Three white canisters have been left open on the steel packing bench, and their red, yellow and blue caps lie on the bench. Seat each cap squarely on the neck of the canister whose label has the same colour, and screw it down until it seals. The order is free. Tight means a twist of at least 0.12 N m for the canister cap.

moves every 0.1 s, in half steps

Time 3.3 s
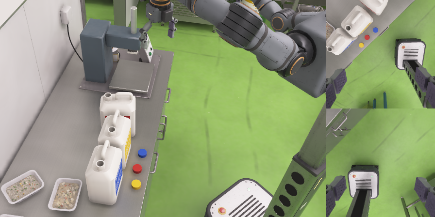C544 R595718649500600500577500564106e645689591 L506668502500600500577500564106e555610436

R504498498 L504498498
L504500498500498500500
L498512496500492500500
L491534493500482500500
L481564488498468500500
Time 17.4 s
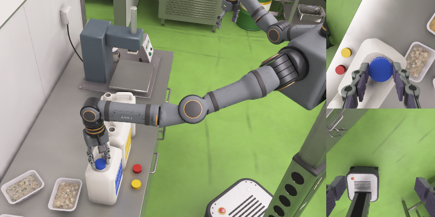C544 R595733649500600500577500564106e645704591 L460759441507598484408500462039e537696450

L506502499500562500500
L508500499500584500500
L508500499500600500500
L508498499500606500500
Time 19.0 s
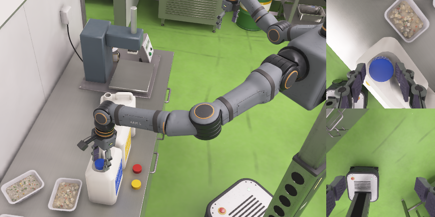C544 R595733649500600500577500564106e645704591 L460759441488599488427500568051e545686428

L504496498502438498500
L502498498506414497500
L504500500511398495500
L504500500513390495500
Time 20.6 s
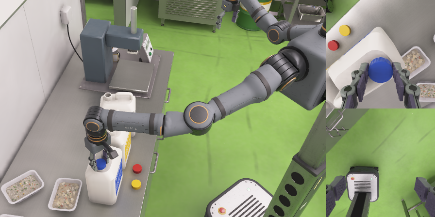C544 R595733649500600500577500564106e645704591 L460760441500600500429500429039e541694438

L506496499500574502500
L506496499500600502500
L506496499500618500500
L506496499500626502500
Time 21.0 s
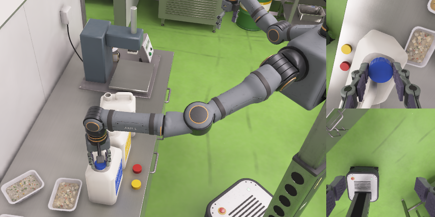C544 R595733649500600500577500564106e645704591 L460760441500600500401500484039e541694438

L506496499500628502500
L506496499500630502500
L506496499500628502500
L508496499500624502500
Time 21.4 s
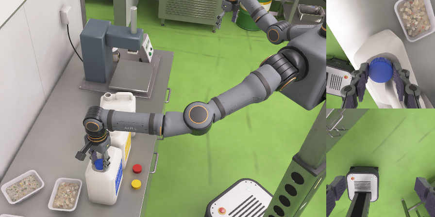C544 R595733649500600500577500564106e645704591 L460760441500600500418500558039e541694438

L508496499500604502500
L508496499500578500500
L508496499502546500500
hold
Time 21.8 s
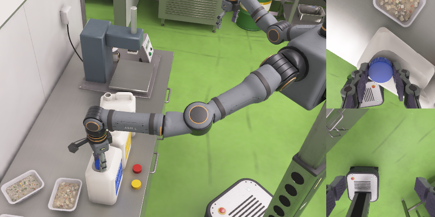C544 R595733649500600500577500564106e645704591 L460760441500600500449500586039e541694438

hold
hold
hold
L508496499500498500511
hold
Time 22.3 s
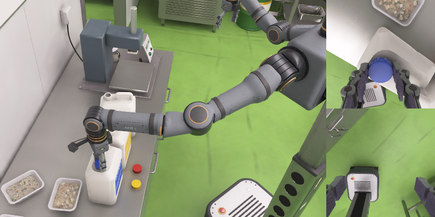C544 R595733649500600500577500564106e645704591 L460760441500600500452500588039e541694438

hold
L506496499502500500500
L504498500502490500500
L504498500500472500500
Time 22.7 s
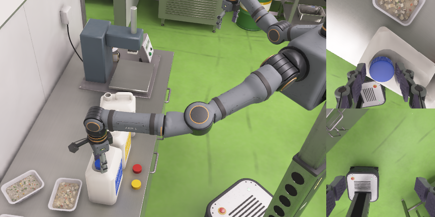C544 R595733649500600500577500564106e645704591 L460760440500600500452500588050e541694438

L504498500500444500500
L506496499500412500500
L506496499500388500500
L506496499500376500500
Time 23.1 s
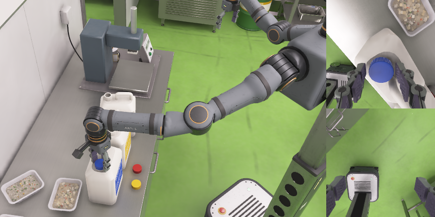C544 R595733649500600500577500564106e645704591 L460760441500600500418500557050e541694438

L506496501500370500500
L506496501500368502500
L506496501500370502500
L506496499500372500500
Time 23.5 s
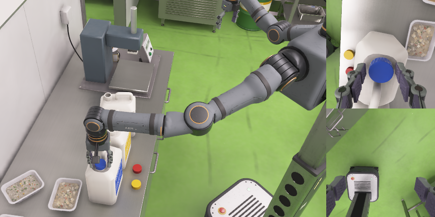C544 R595733649500600500577500564106e645704591 L460760441500600500402500482050e542694437

L506496499500386500500
L506498499500408500500
L504498500500440500485
L504496500500468500500
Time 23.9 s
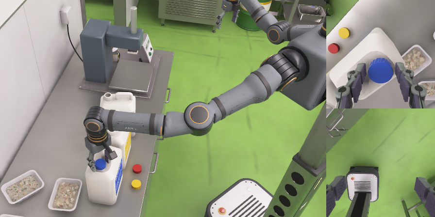C544 R595733649500600500577500564106e645704591 L460760441500600500426500433050e541694438

L506496501
hold
hold
hold
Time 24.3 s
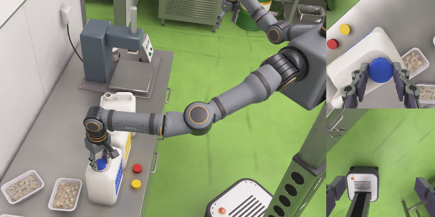C544 R595733649500600500577500564106e645704591 L460760441500600500432500427039e541694438

L506496499500512500496
L506496499500530500500
L506496499500558500500
L506498499500588500500
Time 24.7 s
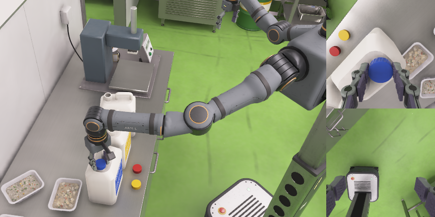C544 R595733649500600500577500564106e645704591 L460760441500600500417500444039e541694438

L506498499500610500500
L506498499500624500500
L506498499500628500500
L506498499500630500500
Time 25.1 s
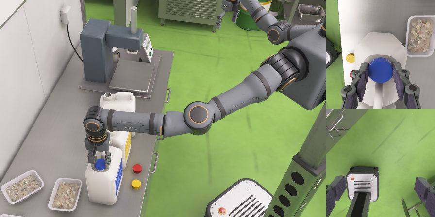C544 R595733649500600500577500564106e645704591 L460760441500600500400500504039e541694438

L508498499500628500500
L508498499500628500500
L508498499500614500500
L508496499500592500500
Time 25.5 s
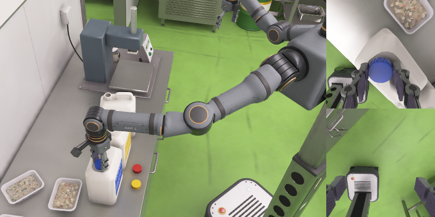C544 R595733649500600500577500564106e645704591 L459760441500600500434500575040e541694438

L508496499500562500500
L508496499500536500500
hold
L508496499500506500494
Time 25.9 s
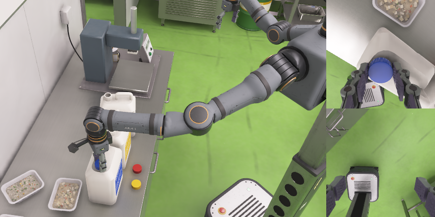C544 R595733649500600500577500564106e645704591 L459760441500600500451500587040e541694438

hold
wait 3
L508496499500502500512
hold
hold
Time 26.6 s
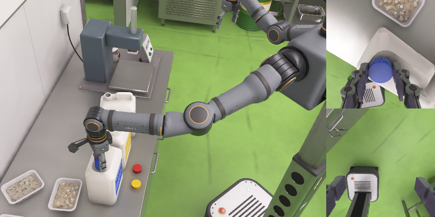C544 R595733649500600500577500564106e645704591 L460760441500600500451500587042e541694438

hold
hold
hold
L506488501
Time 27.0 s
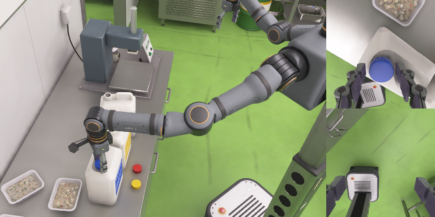C544 R595733649500600500577500564106e645704591 L460760441500600500452500587051e541694438

L506472501
L513446506498502498500
L526424519497506494500
L550424540489512489500
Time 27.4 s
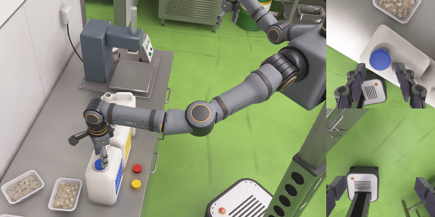C544 R595733649500600500577500564106e645704591 L461751443502600498453502588051e542690434

L579450564480520484500
L600492574472524485511
L610532575469526488500
L609564569472524497500
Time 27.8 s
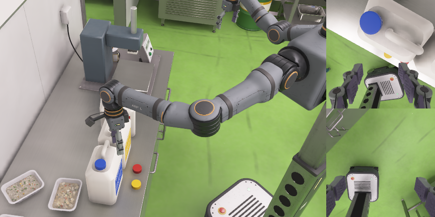C544 R595733649500600500577500564106e645704591 L474749454507598483465518592061e544683428

L601588562479522506500
L588604555488520517500
L576614553497518524500
L564618552508518531500
